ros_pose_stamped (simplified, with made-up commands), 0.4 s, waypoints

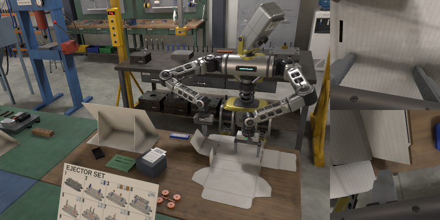R 309 -194 28, 0 5 -100, 1 -100 -5, 0. L 421 69 15, 0 0 -100, 0 -100 0, 105. Base. Camera 1689 193 939, -81 -37 -46, -38 92 -8
right_pose: {position: {x: 0.3094, y: -0.1942, z: 0.0276}, orientation: {x: -1.000, y: -0.005, z: -0.002, w: 0.027}}
right_gripper: {position: 0.0000}
left_pose: {position: {x: 0.4213, y: 0.0690, z: 0.0148}, orientation: {x: -1.000, y: -0.002, z: -0.001, w: 0.000}}
left_gripper: {position: 0.1046}
base: {forward: 0.0000, left: 0.0000, turn_left: 0.000}

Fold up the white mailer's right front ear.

right_pose: {position: {x: 0.3087, y: -0.1816, z: 0.0107}, orientation: {x: -1.000, y: -0.004, z: 0.000, w: 0.003}}
left_pose: {position: {x: 0.4204, y: 0.0698, z: 0.0029}, orientation: {x: -1.000, y: -0.002, z: 0.000, w: -0.001}}
left_gripper: {position: 0.1047}
